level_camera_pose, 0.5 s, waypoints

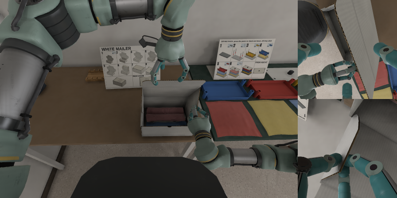R 220 523 375, 5 17 98, -100 -2 5, 4, tips 0 -17 144, 4 -4 145, -6 -3 145. L 65 321 385, 1 100 4, -19 -4 98, 90, tips 0 53 147, 45 -27 146, -45 -27 147. Base. Head 0 50. Camera 724, 0 77 64, 100 0 0
R555631344505517598400498505004t500500500i500500500m500500500 L516580346501600504481496598090t500500500i500500500m500500500 B500500500 E500500

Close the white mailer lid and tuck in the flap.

R555631344505518598400498505020t500514493i473490480m527491480 L524583357500600502495498600090t500501500
